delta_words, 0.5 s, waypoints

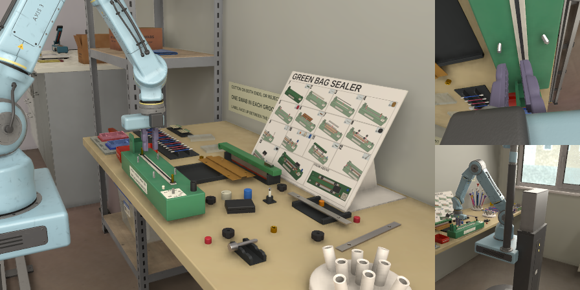R -172 326 1120, -1 100 1, -89 0 -45, 16. Base. Camera 417, 0 28 96, 100 0 0

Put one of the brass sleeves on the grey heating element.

R right 96 down 4 away 119 tipnear 1 ccw 4 open 4 B500500500
